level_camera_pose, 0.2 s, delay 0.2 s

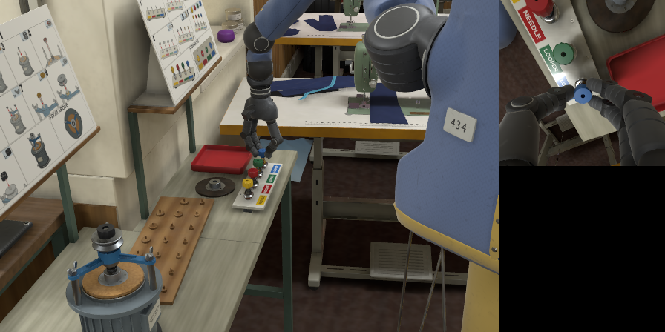R 6 856 1853, 0 100 0, -76 0 65, 17, tips 0 -21 176, 15 15 177, -15 21 178. Base. Camera 936, -2 44 90, 100 4 0
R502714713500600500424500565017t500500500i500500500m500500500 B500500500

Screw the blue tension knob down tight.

R502714714500600500448500585002t500522490i500485493m500481493
